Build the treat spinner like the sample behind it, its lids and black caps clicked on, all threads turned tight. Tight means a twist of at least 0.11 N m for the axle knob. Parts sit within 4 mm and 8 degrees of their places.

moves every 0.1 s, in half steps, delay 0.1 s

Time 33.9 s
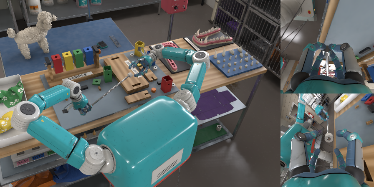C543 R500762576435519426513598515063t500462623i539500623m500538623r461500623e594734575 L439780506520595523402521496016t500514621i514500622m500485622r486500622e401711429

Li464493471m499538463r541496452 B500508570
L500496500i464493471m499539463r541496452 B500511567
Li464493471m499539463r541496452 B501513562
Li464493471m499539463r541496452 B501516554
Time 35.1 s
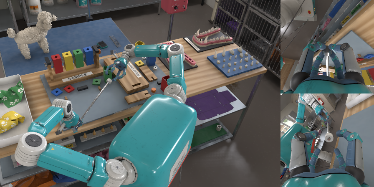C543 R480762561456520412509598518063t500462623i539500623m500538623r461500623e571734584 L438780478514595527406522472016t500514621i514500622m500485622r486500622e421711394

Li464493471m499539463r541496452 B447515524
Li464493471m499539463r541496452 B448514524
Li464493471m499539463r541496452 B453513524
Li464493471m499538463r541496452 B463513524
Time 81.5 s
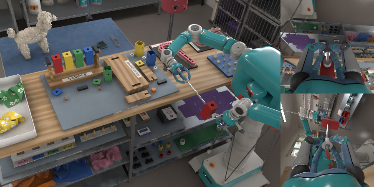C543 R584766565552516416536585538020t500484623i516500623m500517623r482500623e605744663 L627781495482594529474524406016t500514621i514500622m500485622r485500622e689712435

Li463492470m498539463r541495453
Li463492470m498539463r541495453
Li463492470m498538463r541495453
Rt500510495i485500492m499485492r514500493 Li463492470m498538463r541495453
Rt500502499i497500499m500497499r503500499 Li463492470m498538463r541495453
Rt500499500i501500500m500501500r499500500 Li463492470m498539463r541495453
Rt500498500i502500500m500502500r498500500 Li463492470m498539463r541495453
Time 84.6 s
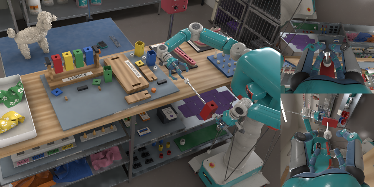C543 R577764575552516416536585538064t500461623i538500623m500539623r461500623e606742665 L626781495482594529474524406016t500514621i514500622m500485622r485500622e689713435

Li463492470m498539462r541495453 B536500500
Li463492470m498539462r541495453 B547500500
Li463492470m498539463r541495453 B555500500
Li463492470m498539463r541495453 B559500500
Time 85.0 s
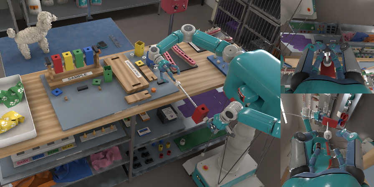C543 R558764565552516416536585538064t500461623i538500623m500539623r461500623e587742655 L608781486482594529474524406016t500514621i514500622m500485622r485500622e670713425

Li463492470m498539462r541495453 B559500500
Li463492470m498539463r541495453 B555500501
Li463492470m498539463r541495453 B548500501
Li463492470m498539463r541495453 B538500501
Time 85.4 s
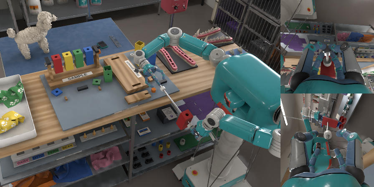C543 R537764554552516416536585539064t500461623i538500623m500539623r461500623e566742644 L586782475483594529474524406016t500514621i514500622m500485622r485500622e649713414

L506492503i463492470m498539463r541495453 B525500501
Li463492470m498539463r541495453 B511500501
Li463492470m498539463r541495453
Li463492470m498539463r541495453
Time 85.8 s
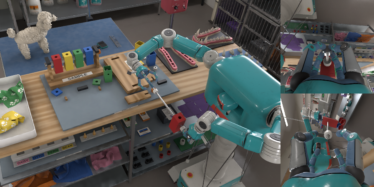C543 R532764552552516416536585538064t500461623i538500623m500539623r461500623e560742641 L581781472482594529474524406016t500514621i514500622m500485622r485500622e644713411

Li463492470m498539462r541495453
Li463492470m498539462r541495453
Li463492469m498539462r541495453
Li463492469m498539462r541495453
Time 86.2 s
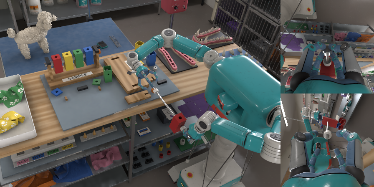C543 R531764551552516416536585539064t500461623i538500623m500539623r461500623e560742641 L580781472483594529474524406016t500514621i514500622m500485622r485500622e644713411

Li463492469m498539462r541495453
Li463492470m498539463r541495453
Li463492469m498539462r541495453
Li463492469m498539462r541495453
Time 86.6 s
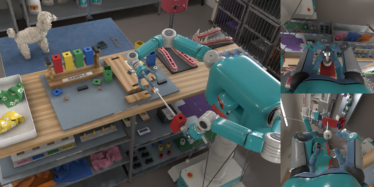C543 R531764552552516416536585539064t500461623i538500623m500539623r461500623e560742641 L581781472483594529474524406016t500514621i514500622m500485622r485500622e644713411

Li463492469m498539462r541495453
Li463492469m498539462r541495453
R503498503 Li463492469m498539462r541495453
R499498514506500500500 Li463492470m498539462r541495453
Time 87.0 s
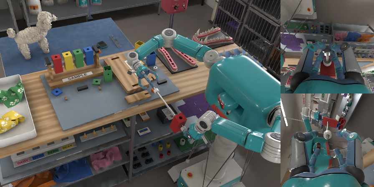C543 R531764552552516416536585539064t500461623i538500623m500539623r461500623e560742641 L581781472482594529474524406016t500514621i514500622m500485622r485500622e644713411

R497502530514502501500 L503492500i463492470m498539462r541495453
R493506555527504500500 Li463492469m498539462r541495453
R490510582538506498500 Li463492469m498539462r541495453
R485512605550510498500 Li463492470m498539462r541495453
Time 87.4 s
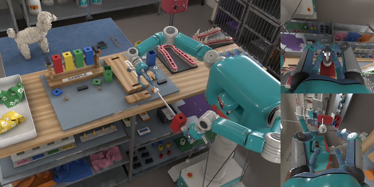C543 R529766563550532419538576553064t500461623i538500623m500539623r461500623e564737645 L581781472482594529474524406016t500514621i514500622m500485622r485500622e644713411

R483516618557514500500 L501496501i463492470m498539462r541495453
R483518624558518501500 Li463492470m498539462r541495453
R483518624557520503500 Li463492470m498539462r541495453
R483520624557522503500 Li463492470m498539462r541495453
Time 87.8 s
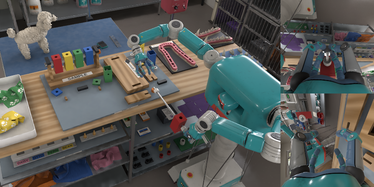C543 R525772590540564434546548574064t500461623i538500623m500539623r461500623e571730651 L581781472482594529474524406016t500514621i514500622m500485622r485500622e644713411

R483520624556526506500 Li463492470m498539462r541495453
R483520624555528510500 Li463492470m498539462r541495453
R483518624553528511500 Li463492470m498539462r541495453
R483520624552530512500 Li463492470m498539462r541495453
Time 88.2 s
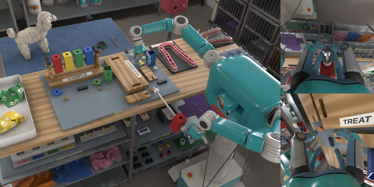C543 R520777618524588459560520577064t500461623i538500623m500539623r461500623e578725655 L581781472482594529474524406016t500514621i514500622m500485622r485500622e644713411

R483522621549532515500 Li463492470m498539462r541495453
R485522617546532518500 Li463492470m498539462r541495453
R486524610543530518500 Li463492470m498539462r541495453
R489526589533526516500 Li463492470m498539462r541495453
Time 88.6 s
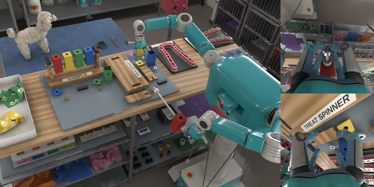C543 R516783644506599488576503564064t500461623i538500623m500539623r461500623e585722659 L581781472482594529474524406016t500514621i514500622m500485622r485500622e644713411

R490524563523518514500 Li463492470m498539462r541495453
R495518537514510509500 Li463492470m498539462r541495453
R501512516506504503500 Li463492470m498539462r541495453
R501504504 Li463492470m498539462r541495453
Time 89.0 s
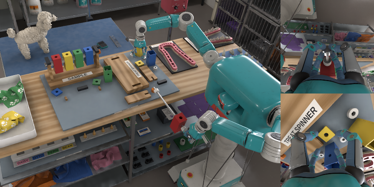C543 R514788654499600500582501557064t500461623i538500623m500539623r461500623e586722659 L581781472482594529474524406016t500514621i514500622m500485622r485500622e644713411

R500500500 Li463492470m498539462r541495453
Li463492470m498539462r541495453
Li463492470m498539462r541495453
R501498501503500503500 Li463492470m498539462r541495453
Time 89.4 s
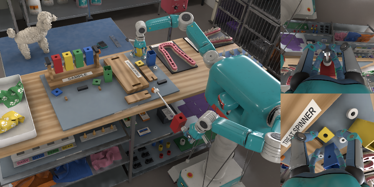C543 R514788654499600500582501557064t500461623i538500623m500539623r461500623e586722659 L581781472482594529474524406016t500514621i514500622m500485622r485500622e644713411

R497508508515500511500 Li463492470m498539462r541495453
R494522517529500517500 Li463492470m498539462r541495453
R491534519538500524500 Li463492470m498539462r541495453
R491538519538500527500 Li463492469m498539462r541495453
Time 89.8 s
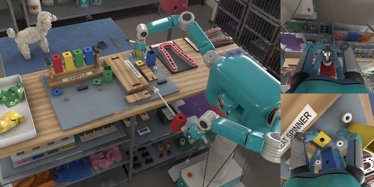C543 R512793657487597519582500557064t500461623i538500623m500539623r461500623e588721660 L581781472482594529474524406016t500514621i514500622m500485622r485500622e644713411

R494532511525500518500 Li463492469m498539462r541495453
R498522504 Li463492470m498539462r541495453
R500514503 Li463492470m498539462r541495453
R501508501500500500500 Li463492470m498539462r541495453
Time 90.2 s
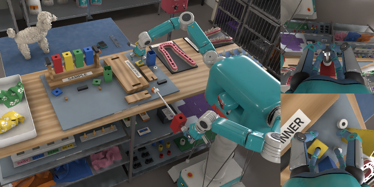C543 R511799659479593529582500557064t500461623i538500623m500539623r461500623e588721660 L581781472482594529474524406016t500514621i514500622m500485622r485500622e644713411

Li463492470m498539462r541495453
R501500501 Li463492470m498539462r541495453
R498498507 Li463492470m498539462r541495453
R495498513 Li463492470m498539462r541495453
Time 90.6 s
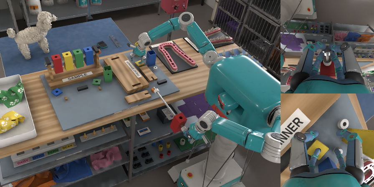C543 R511800659480593529582500557064t500461623i538500623m500539623r461500623e587722660 L581781472482594529474524406016t500514621i514500622m500485622r485500622e644713411

R495496515 Li463492470m498539462r541495453
R494496514 Li463492470m498539462r541495453
R497496508 Li463492470m498539462r541495453
Li463492470m498539462r541495453
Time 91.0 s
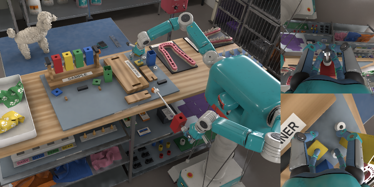C543 R509799662480593529582500557064t500461623i538500623m500539623r461500623e587722660 L581781472482594529474524406016t500514621i514500622m500485622r485500622e644713411

R501492501 Li463492470m498539462r541495453
R501486501 Li463492470m498539462r541495453
R503480497496500498500 Li463492470m498539462r541495453
R509478492489500491500 Li463492470m498539462r541495453
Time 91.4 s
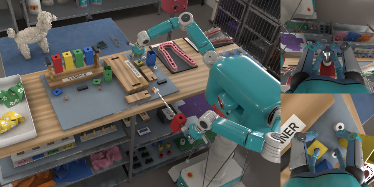C543 R509797661480594528582500557064t500461623i538500623m500539623r461500623e587722660 L581781472482594529474524406016t500514621i514500622m500485622r485500622e644713411

R517488480474500480500 Li463492470m498539462r541495453
R521500470463498474500 Li463492470m498539462r541495453
R520504474463498477500 Li463492470m498539462r541495453
R515504481473498482500 Li463492470m498539462r541495453
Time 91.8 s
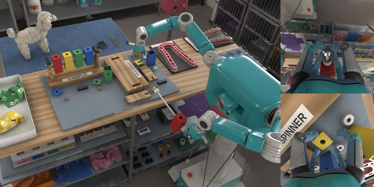C543 R513797656496600506582500558064t500461623i538500623m500539623r461500623e586723659 L581781472482594529474524406016t500514621i514500622m500485622r485500622e644713411

R510500491486500491500 Li463492470m498539462r541495453
Li463492470m498539462r541495453
R503498500 Li463492470m498539462r541495453
R501498501500500500500 Li463492470m498539462r541495453
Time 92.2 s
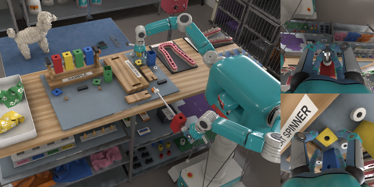C543 R515797654500600500582500558064t500461623i538500623m500539623r461500623e585724659 L581781472482594529474524406016t500514621i514500622m500485622r485500622e644713411

Li463492470m498539462r541495453
Li463492470m498539462r541495453
R501494499 Li463492470m498539462r541495453
R501484499500502500500 Li463492470m498539462r541495453
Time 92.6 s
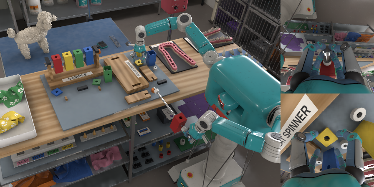C543 R514797654500600500581500558064t500461623i538500623m500539623r461500623e585724659 L581781472482594529474524406016t500514621i514500622m500485622r485500622e644713411

R501470501500504500500 Li463492470m498539462r541495453
R501462501500506500500 Li463492470m498539462r541495453
R501462499500506500500 Li463492470m498539462r541495453
R501478499500504500500 Li463492470m498539462r541495453
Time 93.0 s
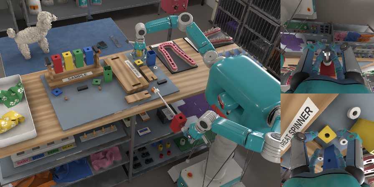C543 R514790654500600500584500555064t500461623i538500623m500539623r461500623e586722659 L581781472482594529474524406016t500514621i514500622m500485622r485500622e644713411

Li463492470m498539462r541495453
R500498500500502500500 Li463492470m498539462r541495453
Li463492470m498539462r541495453
Li463492470m498539462r541495453
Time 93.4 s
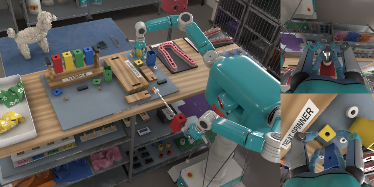C543 R514790654500600500584500554064t500461623i538500623m500539623r461500623e586722659 L581781472482594529474524406016t500514621i514500622m500485622r485500622e644713411

R503498500 Li463492470m498539462r541495453
R503500500 Li463492470m498539462r541495453
R501508501 Li463492470m498539462r541495453
R501520501 Li463492470m498539462r541495453
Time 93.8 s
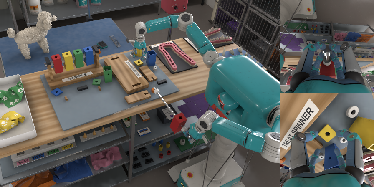C543 R514791654500600500584500554064t500461623i538500623m500539623r461500623e586722659 L581781472482594529474524406016t500514621i514500622m500485622r485500622e644713411

R501536501 Li463492470m498539462r541495453
R503548500 Li463492470m498539462r541495453
R504546502 Li463492470m498539462r541495453
R501536501 Li463492470m498539462r541495453
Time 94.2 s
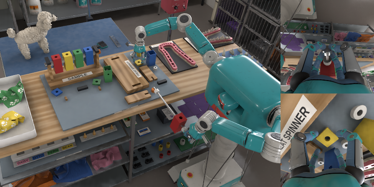C543 R515800654500600500584500554064t500461623i538500623m500539623r461500623e584724659 L581781472482594529474524406016t500514621i514500622m500485622r485500622e644713411

R501524501 Lt499476485i463492470m498539462r541495453
R501512501 Lt499476485i463492470m498539462r541495453
Li463492470m498539462r541495453
Li463492470m498539462r541495453
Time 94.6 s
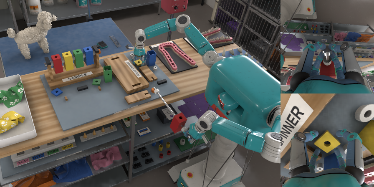C543 R515804654500600500584500554064t500461623i538500623m500539623r461500623e583726659 L581781472482594529474524406016t500514621i514500622m500485622r485500622e644713411

Lt499476484i463492470m498539461r541495453
Lt499476484i463492470m498539461r541495453
Rt500504500i495500500m500496500r504500500 Li463492470m498539462r541495453
Rt500505500m500495500r505500500 Li463492470m498539462r541495453
Rt500505500i494500500m500495500r505500500 Li463492470m498539462r541495453
Rt500505500i494500500m500495500r505500500 Lt499476484i463492470m498539461r541495453
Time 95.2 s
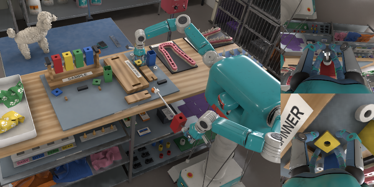C543 R515804654500600500584500554059t500464623i536500624m500536623r464500623e583726659 L581781472482594529474524406016t500514621i514500622m500485622r485500622e644713411

Rt500505500i494500500m500495500r505500500 Lt499476484i463492470m498539461r541495453
Rt500505500i494500500m500495500r505500500 Li463492470m498539462r541495453
Rt500505500i494500500m500495500r505500500 Li463492470m498539462r541495453
Rt500502499i497500499m500498499r502500499 Li463492470m498539462r541495453
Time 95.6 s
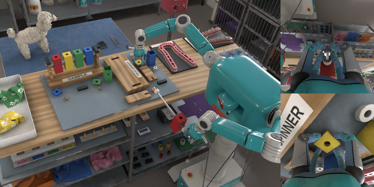C543 R515804654500600500584500554047t500470623i529500624m500531623r469500623e583726659 L581781472482594529474524406016t500514621i514500622m500485622r485500622e644713411

Rt500515494i478500491m500479492r521500492 Lt499476484i463492470m498539461r541495453
Rt500527486i462500477m500462478r538500479 Lt499476484i463492470m498539461r541495453
Rt500535478i454500464m500454466r546500466 Li463492470m498539462r541495453
R501492499t500534479r545500467 Li463492470m498539462r541495453
R501482501500498500500 Lt499476484i463492470m498539461r541495453
R501462507499496501500i455500466 Lt499476484i463492470m498539461r541495453
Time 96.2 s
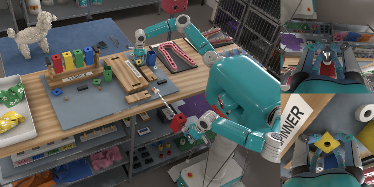C543 R515803654500600500584500554043t500472622i527500622m500529622r471500622e583725659 L581781472482594529474524406016t500514621i514500622m500485622r485500622e644713411

R502438517498494504500 Lt499476484i463492470m498539461r541495453
R504410531500490508500 Lt499476484i463492470m498539461r541495453
R503388548499484511500 Lt499476484i463492470m498539461r541495453
R504388564498476513500 Lt499476484i463492470m498539461r541495453
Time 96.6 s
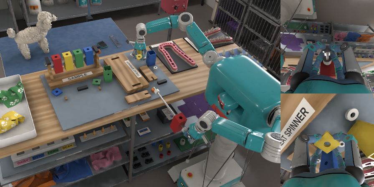C543 R514788659496600499581504559043t500472622i527500622m500529622r471500622e589719660 L581781472482594529474524406016t500514621i514500622m500485622r485500622e644713411

R505404574499472514500 Lt499476484i463492470m498539461r541495453
R505436577501472516500 Lt499476484i463492470m498539461r541495453
R505472571502474514500 Lt499476484i463492470m498539461r541495453
R503498557504478513500 Lt499476484i463492470m498539461r541495453
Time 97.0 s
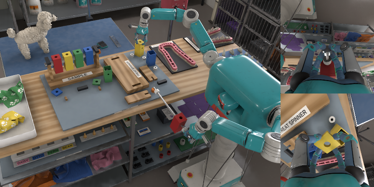C543 R515771675485599497566512574043t500472622i527500622m500529622r471500622e594716661 L581781472482594529474524406016t500514621i514500622m500485622r485500622e644713411

R502512541501484510500 Lt499476484i463492470m498539461r541495453
R502514526500492506500 Lt499476484i463492470m498539461r541495453
R501512510 Lt499476484i463492470m498539461r541495453
R501506501501500501500 Lt499476484i463492470m498539461r541495453
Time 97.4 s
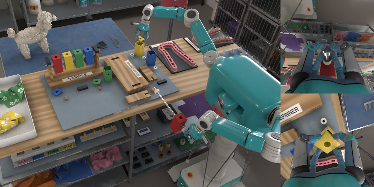C543 R515773682480598496558515580043t500472622i527500622m500529622r471500622e595717661 L581781472482594529474524406016t500514621i514500622m500485622r485500622e644713411

Lt499476484i463492470m498539461r541495453
Lt499476484i463492470m498539461r541495453
Lt499476484i463492470m498539461r541495453
R501498501 Lt499476484i463492470m498539461r541495453
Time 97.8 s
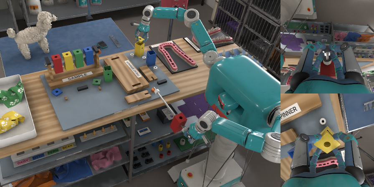C543 R515774682479598496558515580043t500472622i527500622m500529622r471500622e595716661 L581781472482594529474524406016t500514621i514500622m500485622r485500622e644713411

R501502501 Lt499476484i463492470m498539461r541495453
R501508501 Lt499476484i463492470m498539461r541495453
R501512501500502500500 Lt499476484i464492470m498539461r541495453
R500510500 Lt499476484i464492470m498539461r541495453
